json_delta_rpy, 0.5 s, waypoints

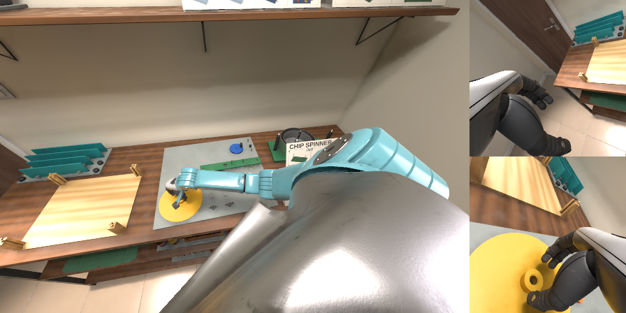R 491 -152 61, 0 0 -100, 99 17 0, 49, tips 15 14 124, 24 79 125, 6 79 125. L 412 401 463, 0 0 -100, -97 -26 0, 60, tips 15 -9 125, 23 -84 126, 7 -85 126. Base. Head -49 48. Camera 74 -59 703, 45 -51 -74, -75 -66 0

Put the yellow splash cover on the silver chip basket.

{"right": {"position": {"x": -0.7, "y": 0.7, "z": -27.3}, "rotation": {"roll": 0.0, "pitch": -0.1, "yaw": 0.0}, "grip": 0.51, "thumb": {"thumb_x": 0.1, "thumb_y": -0.2, "thumb_z": 0.0}, "index": {"index_x": 0.0, "index_y": -0.3, "index_z": -0.1}, "middle": {"middle_x": 0.0, "middle_y": 0.2, "middle_z": 0.0}}, "left": {"position": {"x": -0.1, "y": 0.0, "z": 0.0}, "thumb": {"thumb_x": 0.1, "thumb_y": -0.1, "thumb_z": 0.0}, "index": {"index_x": 0.0, "index_y": 0.3, "index_z": -0.1}, "middle": {"middle_x": 0.1, "middle_y": -0.3, "middle_z": 0.0}}}
